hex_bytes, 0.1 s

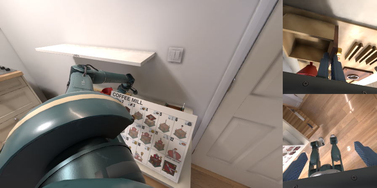R 382 141 -12, 0 100 0, 54 0 -84, 110. L -172 486 652, -44 88 19, -40 0 -92, 7. Base. Head 57 34. Camera 560, 0 56 83, 100 0 0

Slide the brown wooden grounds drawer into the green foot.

8008008008008008000008167EB79682A7CC7ECFFF800800800800800
